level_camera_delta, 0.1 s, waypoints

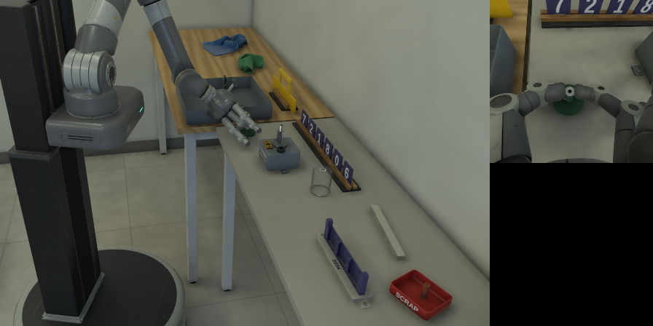R 51 787 1603, 81 59 5, 9 -4 -100, 9, tips 0 -20 157, 30 117 163, 0 13 159, -30 116 164. Base. Camera 829, 2 51 86, 100 -4 0

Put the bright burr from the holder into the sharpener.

R507444484500511500491t500505498i500485510m500491496r500485510 B500500500
